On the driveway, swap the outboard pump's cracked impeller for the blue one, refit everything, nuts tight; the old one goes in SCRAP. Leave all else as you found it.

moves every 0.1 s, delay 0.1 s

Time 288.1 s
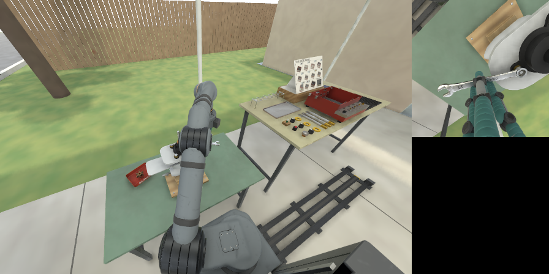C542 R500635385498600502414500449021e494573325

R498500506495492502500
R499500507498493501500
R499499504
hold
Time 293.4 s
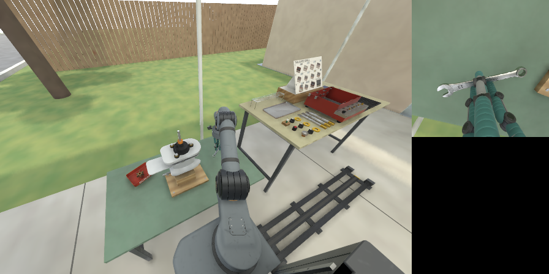C542 R525698434500600500506500400021e525596382

R501502500
R500508500
R500517500
R500526500500499499500
R501527500
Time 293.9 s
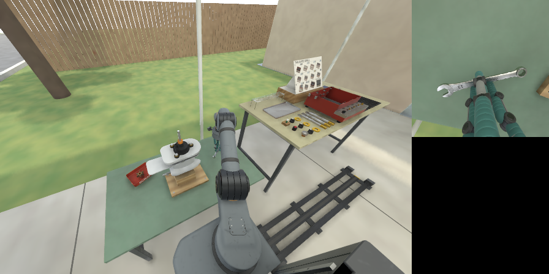C542 R525703433500600500506500400021e525601383

R500521500500500500500
R500513500
R500509500
R500506500
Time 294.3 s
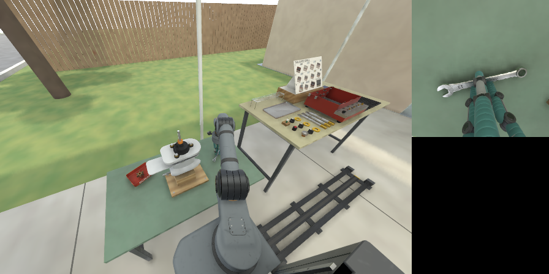C542 R525712433500600500506500400021e525606384

hold
hold
hold
R500500500500500500500
hold
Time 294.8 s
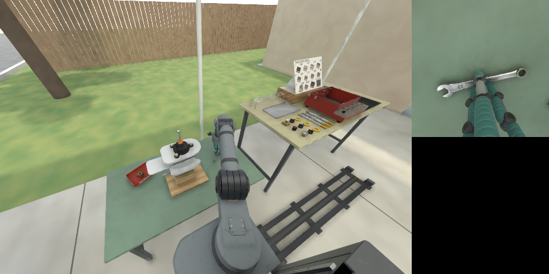C542 R525713433499600499506499400021e525607384

hold
hold
R500500500500500500523
hold
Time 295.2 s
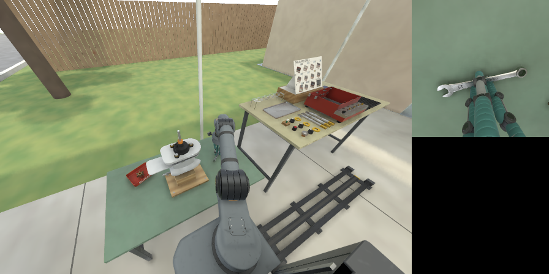C542 R525713433499600499506499400022e525607384

hold
hold
hold
hold
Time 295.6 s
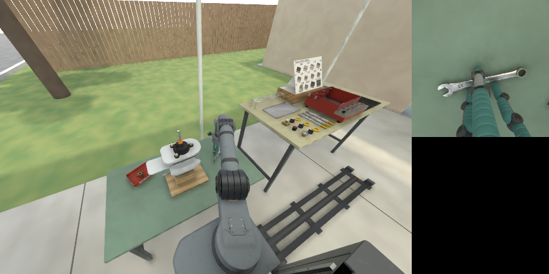C542 R525713433499600499506499400044e526607384

hold
hold
R500496500501500499526
R501491499
R501482496
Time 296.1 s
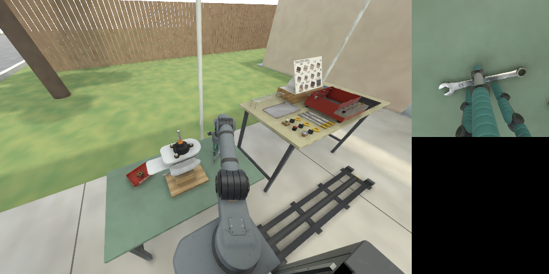C542 R525711433500600500506500400050e525605384

R500473494
R499464491
R500460490
R500463491
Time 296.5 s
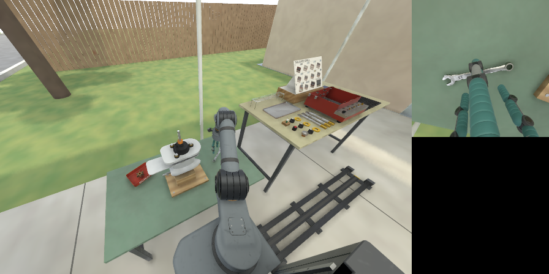C542 R525696430500600501506500400070e525590380

R500469492
R500479494
R500487497
R500494499
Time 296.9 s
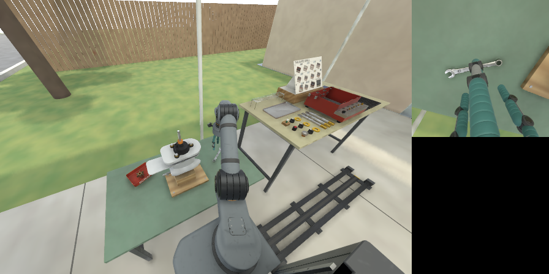C542 R525685427500600500506500400070e525582376

hold
hold
hold
hold
